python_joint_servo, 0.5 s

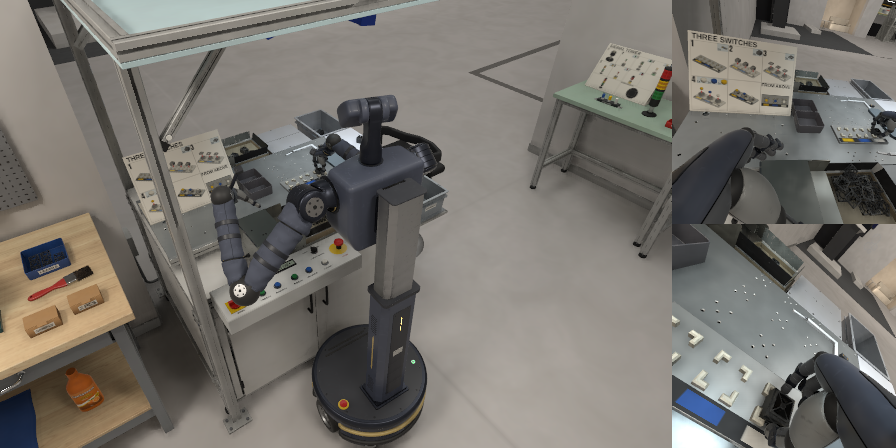R joints 42 12 -24 72 15 -72 17, 690 -175 156, 0 0 -100, 100 4 0, 24, tips 15 21 124, 15 75 125, 6 45 63, -10 43 57, -22 41 51. L joints -18 50 43 135 85 -79 50, 382 307 361, 9 -70 -71, -97 -21 9, 96, tips 15 12 123, 21 -106 124, 4 -106 125, -13 -107 122, -28 -104 102. Torso joints 766. Base. Camera -937 742 1350, 66 -41 -64, -54 -84 -2
right.servo_j([0.726, 0.207, -0.412, 1.264, 0.257, -1.258, 0.295])
right.gripper.move(0.024)
right.move_thumb(0.015, 0.021, 0.124)
right.move_index(0.015, 0.075, 0.125)
right.move_middle(0.006, 0.045, 0.063)
right.move_ring(-0.010, 0.043, 0.057)
right.move_little(-0.022, 0.041, 0.051)
left.servo_j([-0.312, 0.866, 0.757, 2.363, 1.481, -1.379, 0.880])
left.gripper.move(0.096)
left.move_thumb(0.015, 0.012, 0.123)
left.move_index(0.021, -0.106, 0.124)
left.move_middle(0.004, -0.106, 0.125)
left.move_ring(-0.013, -0.107, 0.122)
left.move_little(-0.028, -0.104, 0.102)
torso.move(0.766)
base.move(0.000, 0.000, 0.000)

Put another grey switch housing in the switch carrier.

right.servo_j([0.447, 0.381, -0.217, 1.744, 0.444, -1.269, 0.309])
right.gripper.move(0.028)
right.move_thumb(0.015, 0.017, 0.124)
right.move_index(0.015, 0.076, 0.125)
right.move_middle(0.006, 0.043, 0.074)
right.move_ring(-0.010, 0.041, 0.064)
right.move_little(-0.021, 0.040, 0.058)
left.servo_j([-0.312, 0.866, 0.756, 2.362, 1.481, -1.378, 0.879])
base.move(0.000, 0.000, -0.001)
